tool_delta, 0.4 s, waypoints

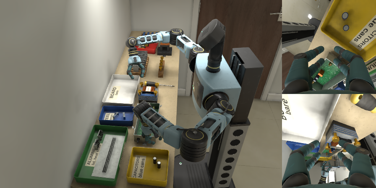R -68 927 1308, 13 82 -56, 97 0 23, 46, tips 18 -31 131, 19 31 131, -19 31 131, -19 -31 131. L 27 962 816, 25 96 10, -88 26 -39, 24, tips 19 20 131, 19 -20 131, -19 -20 131, -19 20 131. Base. Camera 1069, -3 64 77, 100 5 0

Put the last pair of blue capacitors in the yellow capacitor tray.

R501500500500500500499i500500501m500500500r500500500 L330431517507513547501t500500500i500500500m500500500r500500500 B500500500
